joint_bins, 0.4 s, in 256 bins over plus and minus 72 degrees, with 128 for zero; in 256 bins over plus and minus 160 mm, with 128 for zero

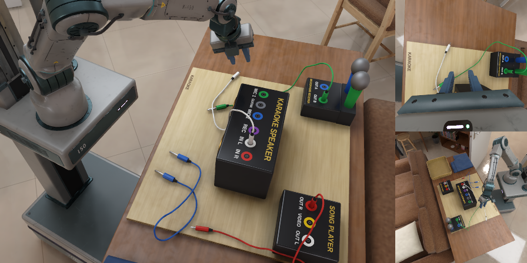R joints 20 38 73 109 -44 40 137, 477 336 173, 17 38 -91, 88 35 31, 34. Torso joints 500. Base. Camera 769 -446 845, -31 55 -77, 87 49 0

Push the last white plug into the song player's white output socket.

115 133 108 139 141 91 153 78 128 128 128 128
